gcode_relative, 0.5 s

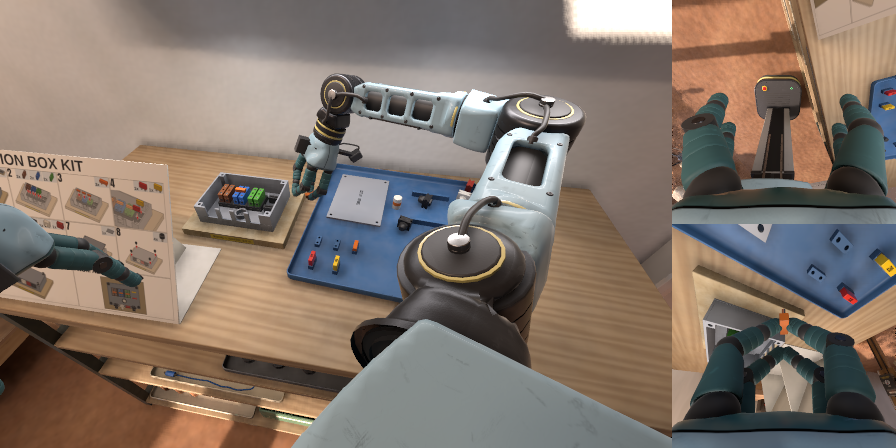R 420 -479 127, 27 30 -91, -74 67 0, 2, tips 18 -9 130, 19 9 130, -19 4 130, -19 -5 130. L 409 -53 266, 0 0 -100, 0 -100 0, 112, tips 19 66 131, 19 -66 131, -19 -66 131, -19 66 131. Base. Head -59 45. Camera 95 -72 543, 36 -60 -71, -86 -51 0

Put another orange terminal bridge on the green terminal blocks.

T1 G91 G1 X113.4 Y9.1 Z-7.1 A3.6 B-2.9 C-19.8 S0.0
T2 G91 G1 X0.3 Y0.0 Z-0.1
